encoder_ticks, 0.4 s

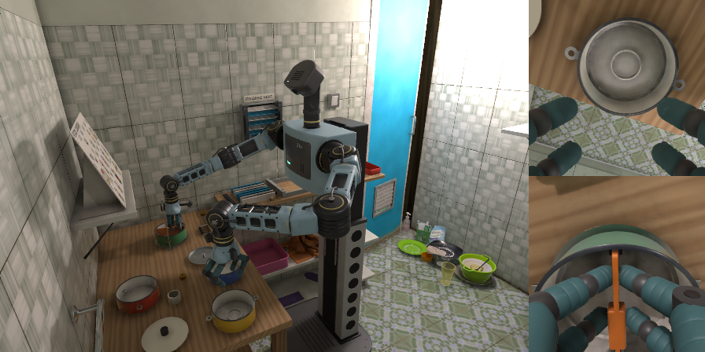R joints 56 36 -58 52 -117 80 116, 577 -345 62, 1 0 -100, 26 97 0, 0, tips 19 -8 130, 19 6 131, -19 12 130, -19 -12 131. L joints 73 51 -80 94 80 -87 63, 505 250 170, 0 0 -100, -93 -36 0, 51, tips 19 34 117, 19 -33 117, -19 -33 117, -19 34 117. Torso joints 754. Base. Camera 701 1034 817, -36 -86 -37, -91 41 -5
2687,2457,1383,2644,714,2964,3370,0,19,-8,130,19,6,131,-19,12,130,-19,-12,131,2884,2632,1132,3115,2953,1059,2768,51,19,34,117,19,-33,117,-19,-33,117,-19,34,117,754,0,0,2048

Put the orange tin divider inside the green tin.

2680,2445,1379,2621,711,2946,3362,0,19,5,124,19,-16,118,-19,-9,120,-19,9,120,2884,2632,1132,3116,2953,1059,2768,52,19,34,117,19,-34,117,-19,-33,117,-19,34,117,754,0,0,2048
